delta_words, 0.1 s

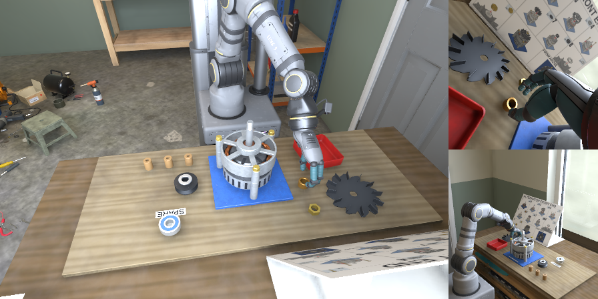R 195 473 432, 0 100 0, 14 0 -99, 39, tips 13 14 104, 20 65 105, 6 65 105. Base. Camera 527, -1 67 74, 100 1 0

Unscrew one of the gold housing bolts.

R up 8 tipaway 0 open 1t500499500i500500500m500500500 B500500500
